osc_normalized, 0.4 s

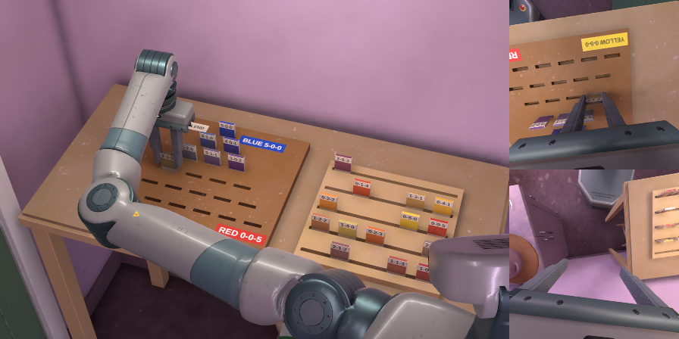R 681 -21 241, 0 0 -100, 0 100 0, 128. L 353 827 73, 0 3 -100, -29 96 3, 37. Base. Camera -500 -86 1316, 54 43 -72, 59 -81 -3

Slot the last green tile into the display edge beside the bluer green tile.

[0.000, 0.000, 0.000, 0.000, 0.000, 0.000, -1.00, 0.000, 0.002, -0.039, 0.000, 0.000, 0.000, 0.56, 0.000, 0.000, 0.000]
